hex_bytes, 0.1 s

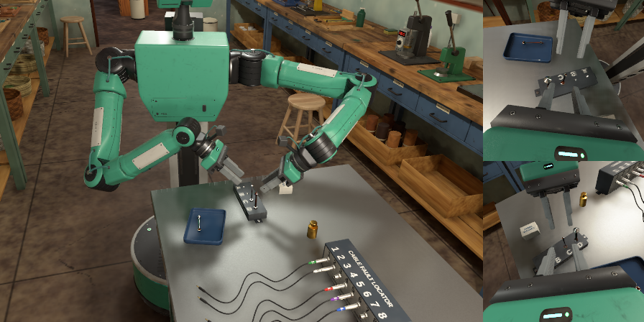R 15 683 1056, 75 64 -14, -17 0 -98, 35. L 100 699 1040, -70 71 11, 16 1 99, 35. Camera 792, 2 51 86, 100 -4 0

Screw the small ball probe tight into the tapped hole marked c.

83180775280080080095E82A80A760800800800944
